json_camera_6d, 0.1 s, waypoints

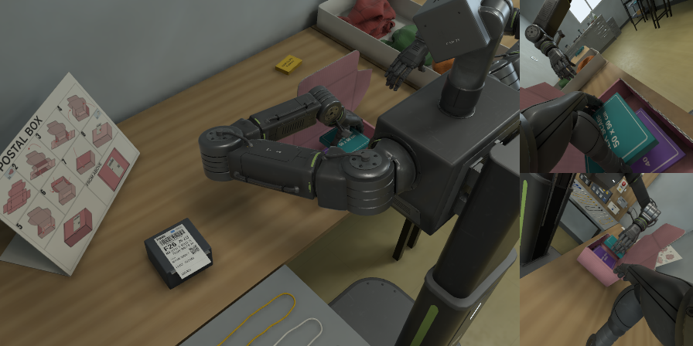R 433 -267 1505, -3 69 72, -75 47 -48, 81, tips 13 -30 91, 17 109 91, 3 109 92, -11 110 89, -26 104 71. L 232 -88 1385, 1 66 75, -76 50 -42, 81, tips 13 15 101, 17 -94 102, 3 -92 104, -10 -92 101, -23 -86 87. Base. Camera 1076, 1 -67 -74
{"right": {"position": [0.433, -0.267, 1.505], "rotation": [0.666, 0.555, -0.498, -0.745, 0.466, -0.477], "gripper": 0.081, "thumb": [0.013, -0.030, 0.091], "index": [0.017, 0.109, 0.091], "middle": [0.003, 0.109, 0.092], "ring": [-0.011, 0.110, 0.089], "little": [-0.026, 0.104, 0.071]}, "left": {"position": [0.232, -0.088, 1.385], "rotation": [0.651, 0.565, -0.507, -0.759, 0.498, -0.420], "gripper": 0.081, "thumb": [0.013, 0.015, 0.101], "index": [0.017, -0.094, 0.102], "middle": [0.003, -0.092, 0.104], "ring": [-0.010, -0.092, 0.101], "little": [-0.023, -0.086, 0.087]}, "base": [0.000, 0.000, 0.000]}

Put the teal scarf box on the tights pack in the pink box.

{"right": {"position": [0.433, -0.267, 1.505], "rotation": [0.658, 0.561, -0.503, -0.753, 0.460, -0.471], "gripper": 0.081, "thumb": [0.013, -0.030, 0.091], "index": [0.017, 0.109, 0.091], "middle": [0.003, 0.109, 0.092], "ring": [-0.010, 0.110, 0.089], "little": [-0.026, 0.105, 0.071]}, "left": {"position": [0.231, -0.068, 1.421], "rotation": [0.652, 0.564, -0.507, -0.758, 0.499, -0.420], "gripper": 0.081, "thumb": [0.010, 0.008, 0.103], "index": [0.017, -0.087, 0.104], "middle": [0.004, -0.086, 0.105], "ring": [-0.010, -0.086, 0.103], "little": [-0.023, -0.086, 0.087]}, "base": [0.000, 0.000, 0.000]}
